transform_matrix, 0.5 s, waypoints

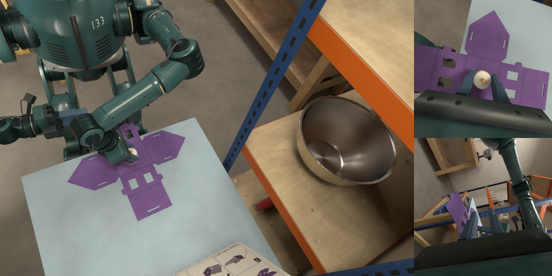R 301 -41 82, 2 100 1, 1 -1 100, 25. L 438 64 36, -4 46 -89, 99 10 1, 36. Base. Camera 845 12 824, -42 32 -85, 36 92 16
right matrix: -1.000 0.005 0.019 0.301 0.018 -0.005 1.000 -0.041 0.005 1.000 0.005 0.082; gripper: 0.025
left matrix: -0.099 0.994 -0.035 0.438 0.883 0.104 0.458 0.064 0.459 0.014 -0.888 0.036; gripper: 0.036
base: 0.000 0.000 0.000

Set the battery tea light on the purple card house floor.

right matrix: -1.000 0.006 0.018 0.301 0.018 -0.005 1.000 -0.041 0.006 1.000 0.004 0.043
left matrix: -0.097 0.995 -0.036 0.438 0.884 0.102 0.456 0.062 0.458 0.013 -0.889 0.028; gripper: 0.029
base: 0.000 0.001 0.000
